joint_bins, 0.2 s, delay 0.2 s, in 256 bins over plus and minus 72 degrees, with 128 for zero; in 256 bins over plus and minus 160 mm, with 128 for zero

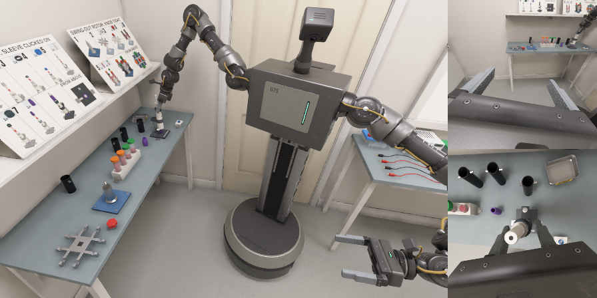R joints 24 129 -86 119 -12 -9 -39, 164 -727 185, 26 -33 -91, -80 -61 0, 50. L joints 36 73 -47 97 -27 47 -138, 511 350 230, 31 -93 -20, -94 -27 -21, 110. Torso joints 742. Base. Camera 972 235 828, -67 -42 -61, -55 83 4

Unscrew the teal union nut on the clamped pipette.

114 123 150 122 101 137 180 117 128 128 128 128 128 128 128 255 128 128 128 128
